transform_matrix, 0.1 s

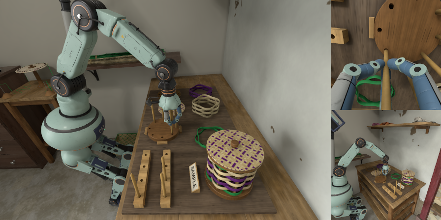R 476 -150 117, 0 0 -100, 41 91 0, 5, tips 0 -10 146, 10 6 146, -9 5 147. Base. Camera 509 -745 591, -8 82 -56, 100 3 -9
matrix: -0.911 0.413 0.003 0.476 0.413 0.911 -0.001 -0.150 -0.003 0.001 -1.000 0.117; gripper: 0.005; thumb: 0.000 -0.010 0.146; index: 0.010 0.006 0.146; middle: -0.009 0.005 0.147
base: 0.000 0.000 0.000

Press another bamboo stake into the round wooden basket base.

matrix: -0.911 0.413 0.004 0.476 0.413 0.911 -0.001 -0.150 -0.004 0.001 -1.000 0.114; gripper: 0.000; thumb: 0.000 -0.002 0.142; index: 0.000 -0.001 0.140; middle: 0.002 0.000 0.141
